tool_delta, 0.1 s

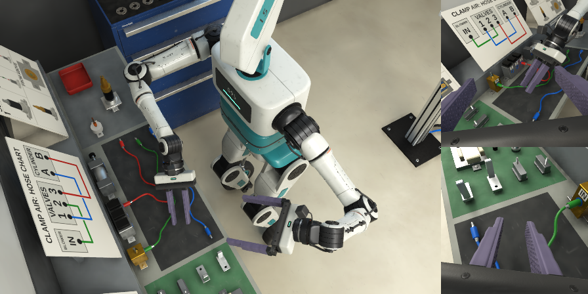R -165 1386 545, 10 66 -75, -99 14 -1, 36. L 26 1168 460, -90 32 30, 34 5 94, 128. Base. Camera 1463, -2 86 51, 100 2 0

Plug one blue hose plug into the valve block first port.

R487485494510499485500 L500500500 B500500500
